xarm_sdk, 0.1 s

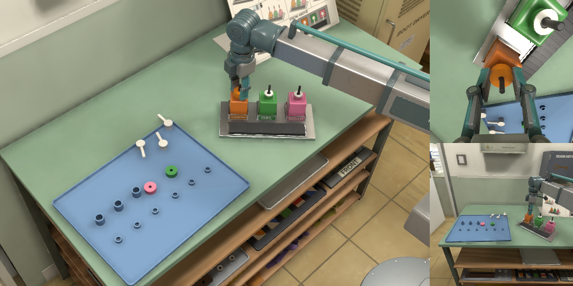R 725 194 105, 0 0 -100, -99 16 0, 32. Base. Camera -8 992 1184, 46 -44 -77, -68 -73 1
arm.set_servo_cartesian([725.0, 193.9, 105.2, 180.0, 0.2, -99.4])
arm.set_gripper_position(280)
base.move(0.0, 0.0, 0.0)

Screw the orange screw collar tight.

arm.set_servo_cartesian([724.8, 193.9, 105.2, 180.0, 0.2, -134.0])
arm.set_gripper_position(195)
